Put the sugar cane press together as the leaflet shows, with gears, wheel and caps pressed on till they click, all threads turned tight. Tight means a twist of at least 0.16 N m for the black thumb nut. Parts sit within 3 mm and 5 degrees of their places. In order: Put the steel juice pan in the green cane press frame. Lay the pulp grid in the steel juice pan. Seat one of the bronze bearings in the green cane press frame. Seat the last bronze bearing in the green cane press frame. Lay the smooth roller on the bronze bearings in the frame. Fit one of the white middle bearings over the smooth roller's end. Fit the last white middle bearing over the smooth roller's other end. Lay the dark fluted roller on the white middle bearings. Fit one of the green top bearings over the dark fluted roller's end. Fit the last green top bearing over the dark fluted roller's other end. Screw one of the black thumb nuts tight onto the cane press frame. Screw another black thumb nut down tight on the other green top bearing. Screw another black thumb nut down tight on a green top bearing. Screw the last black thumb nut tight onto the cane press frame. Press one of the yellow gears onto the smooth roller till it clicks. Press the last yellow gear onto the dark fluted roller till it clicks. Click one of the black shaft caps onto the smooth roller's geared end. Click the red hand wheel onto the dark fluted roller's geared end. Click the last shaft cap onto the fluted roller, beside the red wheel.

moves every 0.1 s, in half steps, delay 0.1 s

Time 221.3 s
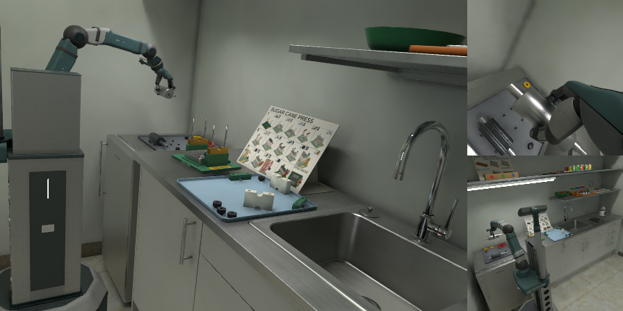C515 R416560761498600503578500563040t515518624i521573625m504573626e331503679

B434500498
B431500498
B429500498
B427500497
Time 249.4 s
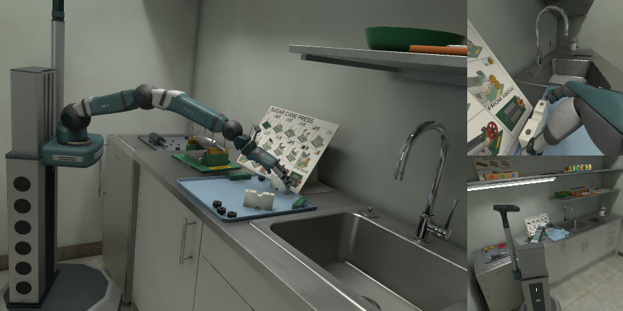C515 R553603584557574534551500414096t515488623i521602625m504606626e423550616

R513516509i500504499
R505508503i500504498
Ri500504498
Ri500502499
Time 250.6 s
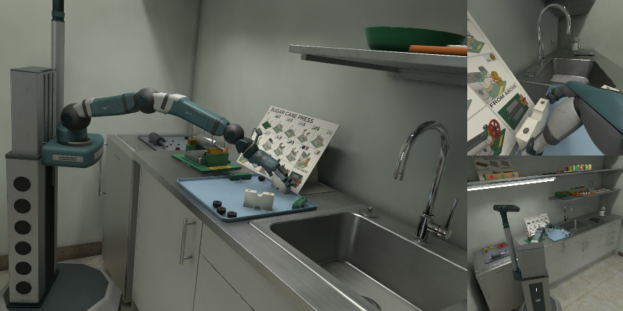C515 R554604584558574534551500414096t515488623i521604625m504606626e424551616

R478472488
R483478490501502502500
R490488494
hold
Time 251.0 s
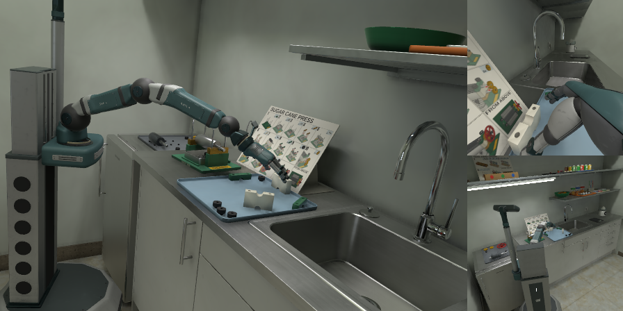C515 R549598582559574533549500413096t515488623i521604625m504606626e420544615

hold
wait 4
R502500499
hold
hold
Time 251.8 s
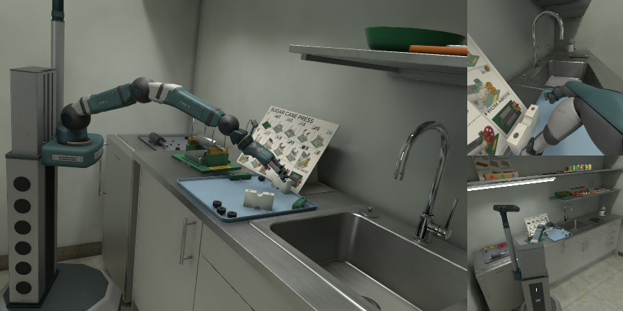C515 R549598581558574533549500413096t515488623i521604625m504606626e420543615

hold
R490486524499498498500
R481472549500494500500
R470460571500492500500
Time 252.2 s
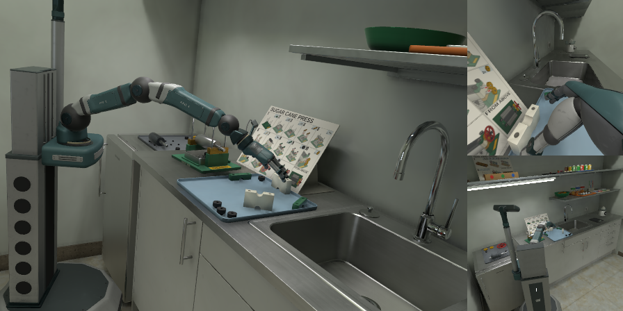C515 R549597583558574534550500413096t515488623i521604625m504606626e419541616

R465456583500490500500
R460452586500490500500
R458450587501490502500
R457450585501490502500
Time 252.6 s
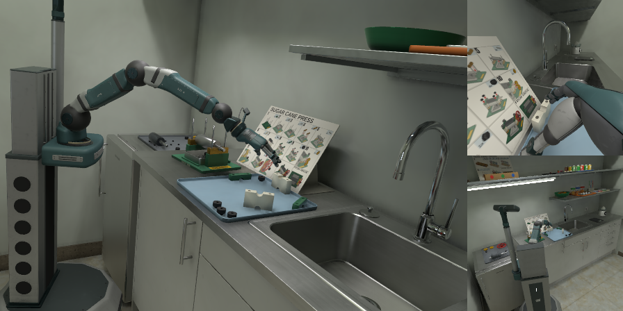C515 R541588599557574537555499417096t515488623i521604625m504606626e411527623

R455452583501488502500
R453452582501488502500
R451450583501488502500
R448448581501488502500
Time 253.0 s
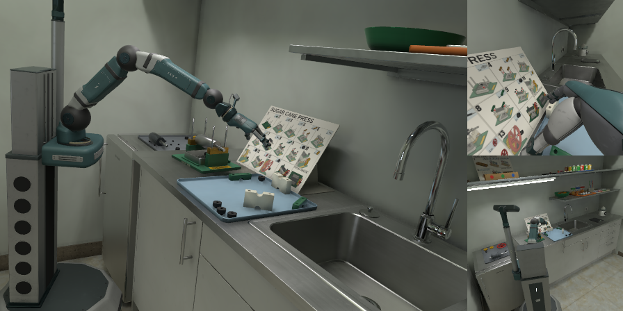C515 R531577616553574541562500421096t515488623i521604625m504606626e400515630

R445448578500488500500
R443448576500488500500
R441450577501488502500
R440452575501488502500
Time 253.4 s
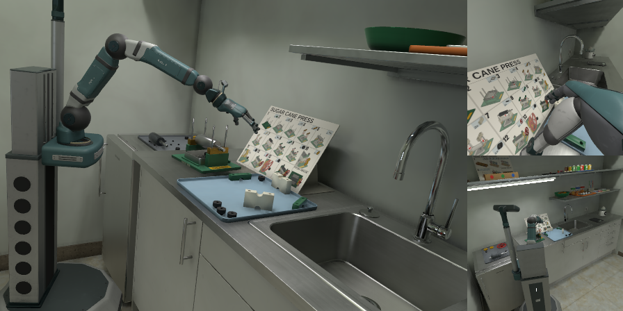C515 R519567632550574545568499427096t515488623i521604625m504606626e387506636

R438454576501488502500
R434460577501486502500
R433468579500486500500
R431476580500484500500
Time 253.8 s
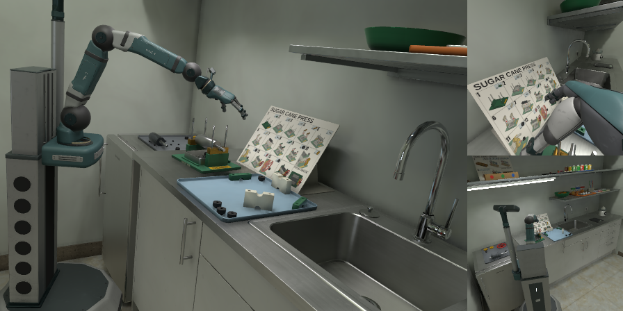C515 R506557648546574550574500433096t515488623i521604625m504606626e373500640

R431482580501484502500
R429488580501484502500
R427492579501482502500
R422496576501482502500
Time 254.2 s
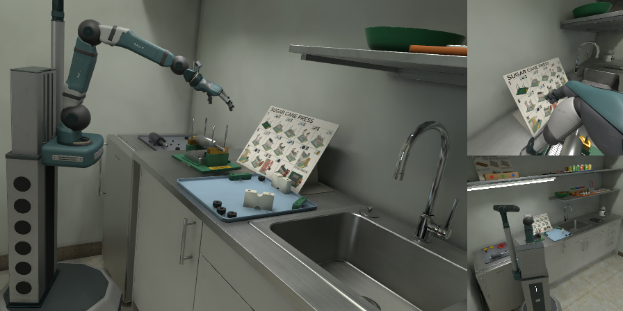C515 R490553663540574554581499441096t515488623i521604625m504606626e359497641

R421498572501482502500
R420500568501482502500
R420500564501482502500
R428500554500484500500
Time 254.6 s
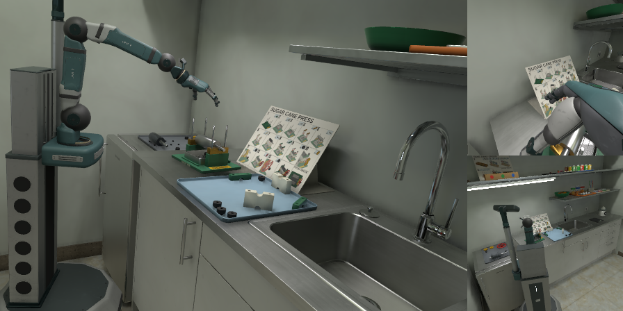C515 R473553678533574559588500452096t515488623i521604625m504606626e346496639

R438498545500486500500
R451498533501490502500
R465500524501492502500
R482500516
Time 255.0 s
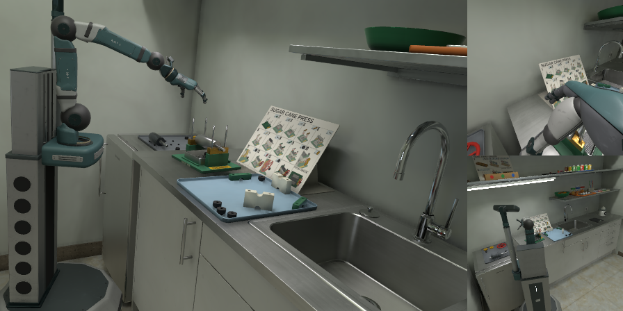C515 R460553686527574562592500460096t515488623i521604625m504606626e336497636

hold
R499500502
hold
hold
B500500499
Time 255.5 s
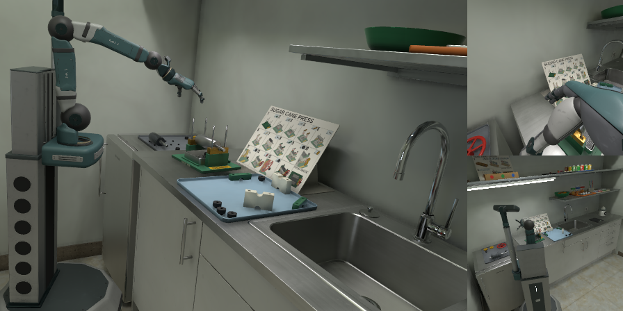C515 R457553688526574562593500462096t515488623i521604625m504606626e335497635

B500500495
B499500488
B498500481
B498500475
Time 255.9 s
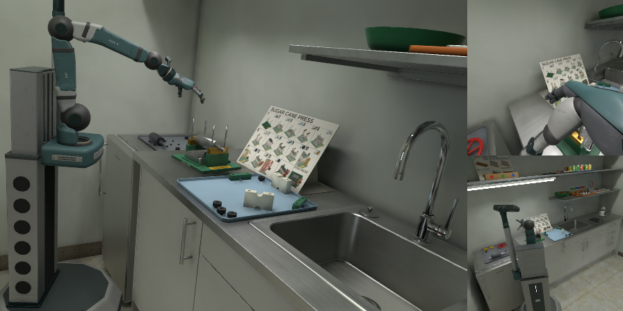C515 R458553686527574562592500460096t515488623i521604625m504606626e335497635

B498500470
R502500499 B497500464
R501500497 B497500459
B497500454
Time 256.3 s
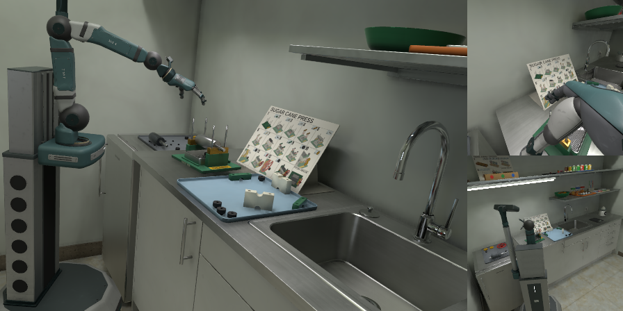C515 R461553673533574559587500451096t515488623i521604625m504606626e334497635

B496500448
B495500443
B495500439
B495500434
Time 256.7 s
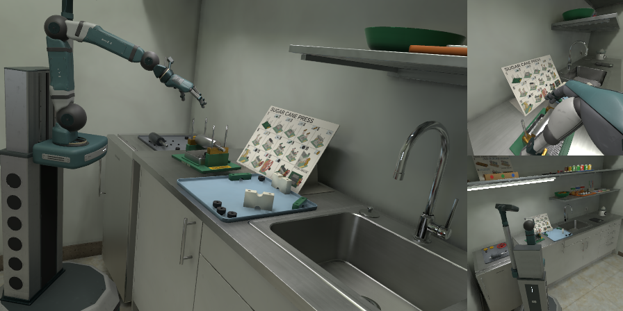C515 R463553652542574553579500438096t515488623i521604625m504606626e332497635

B495500430
R499500498 B494500427
B494500424
B494500421
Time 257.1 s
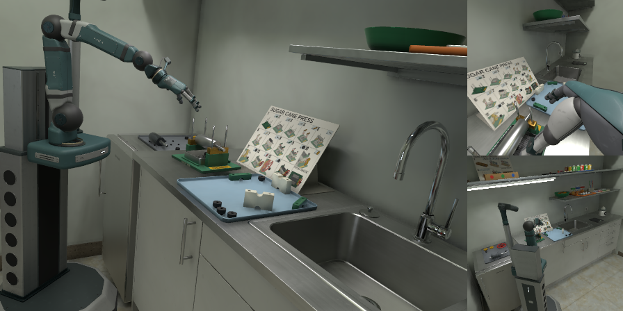C515 R461553624552574543564500423096t515488623i521604625m504606626e329497635

B494501418
B493501416
B493501414
R499500497 B493501414
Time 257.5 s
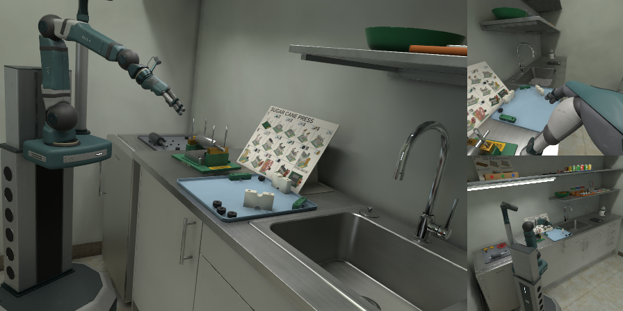C515 R451553594561574529543500410096t515488623i521604625m504606626e325497636

B493501413
R498500499500500500500 B493501413
B494501413
R500500500 B494501414
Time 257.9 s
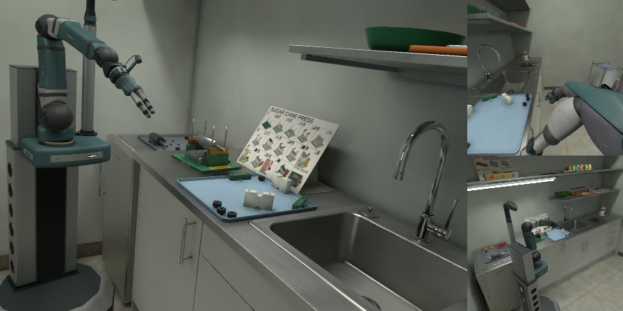C515 R433553565566574512519500402096t515488623i521604625m504606626e322497638

B493501415
B493501417
B494501419
B494501422
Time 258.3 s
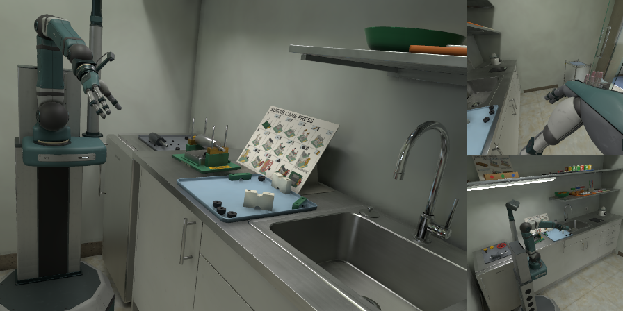C515 R409553542567574495493500400096t515488623i521604625m504606626e320497641

B494501425
B495501427
B495501431
B495501435
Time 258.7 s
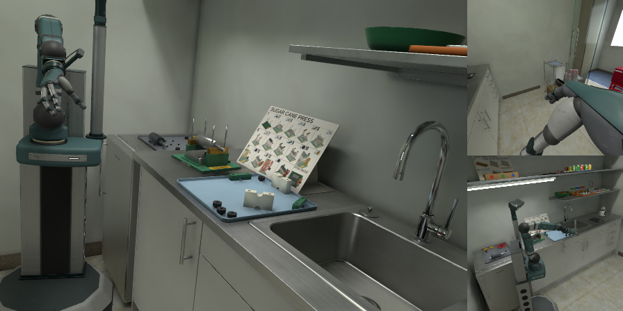C515 R383553527564574481471500404096t515488623i521604625m504606626e319497644

B495501440
B496501444
R500500500 B496501448
B497501454
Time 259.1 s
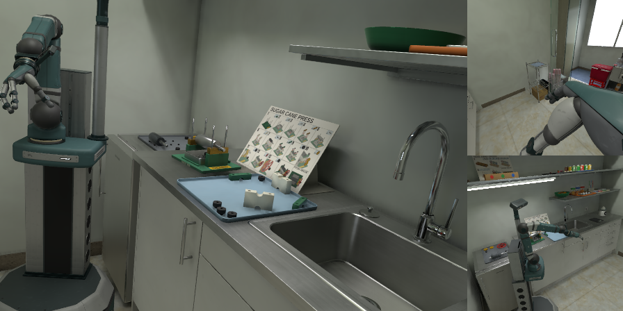C515 R361553520560574470455500411096t515488623i521604625m504606626e318497646

B497501459
B498501465
R500500500 B498500471
B498500476
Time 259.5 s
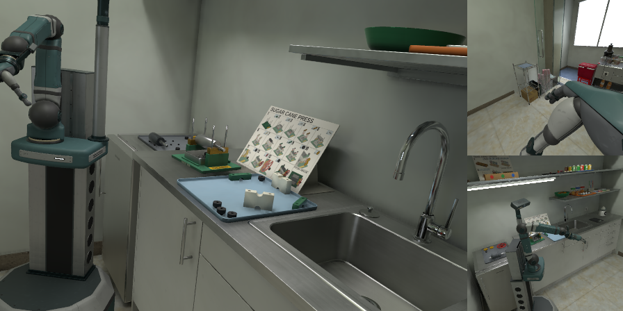C515 R345553518556574463445500417096t515488623i521604625m504606626e318497648

R502500499 B499500482
B500500488
hold
hold
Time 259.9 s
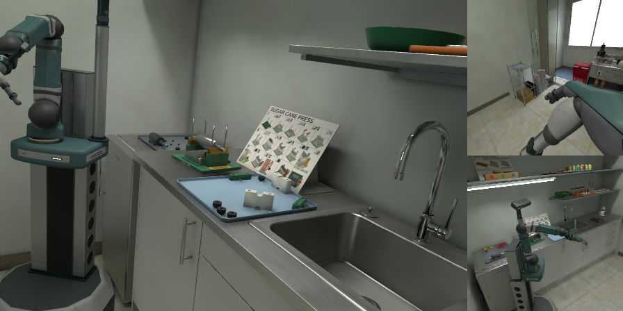C515 R339553517554574460441500419096t515488623i521604625m504606626e317497648

hold
hold
B504500503
B510500508
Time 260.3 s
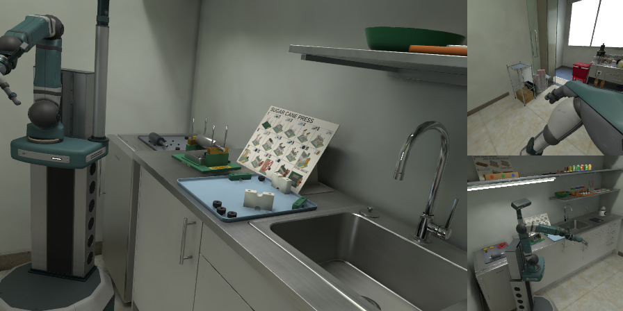C515 R339553517554574460441500419096t515488623i521604625m504606626e317497648

B516500513
B521500517
B526500521
R502500499 B532501526
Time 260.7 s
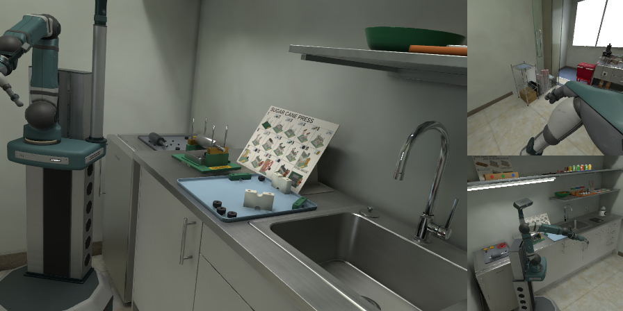C515 R345553510556574463445500417096t515488623i521604625m504606626e317497642

B537501531
B542501535
R500500500500500500500 B546501539
B551502544
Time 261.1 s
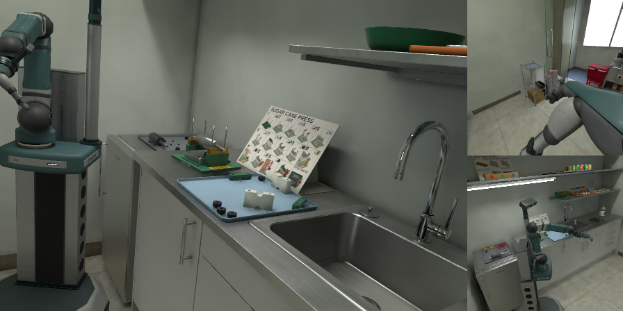C515 R358553497560574469453500412096t515488623i521604625m504606626e317497626

R502502499 B555502549
B559503552
B562503555
B565503557
